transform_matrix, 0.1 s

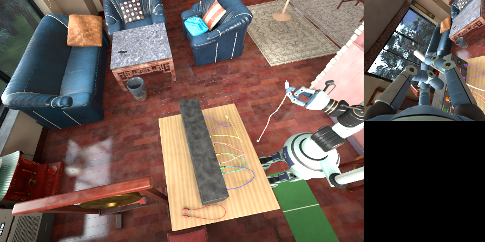R 306 -134 635, 73 -68 1, 1 -1 -100, 13, tips 0 28 99, 7 5 146, -6 5 146. Base. Camera 785 353 1254, 5 -51 -86, -99 6 -9
matrix: -0.682 0.013 0.731 0.306 -0.731 -0.007 -0.682 -0.134 -0.004 -1.000 0.014 0.635; gripper: 0.013; thumb: 0.000 0.028 0.099; index: 0.007 0.005 0.146; middle: -0.006 0.005 0.146
base: 0.000 0.000 0.000

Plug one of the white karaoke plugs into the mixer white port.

matrix: -0.682 0.013 0.731 0.305 -0.731 -0.007 -0.682 -0.134 -0.004 -1.000 0.014 0.635; gripper: 0.014; index: -0.008 0.004 0.138; middle: 0.008 0.004 0.139
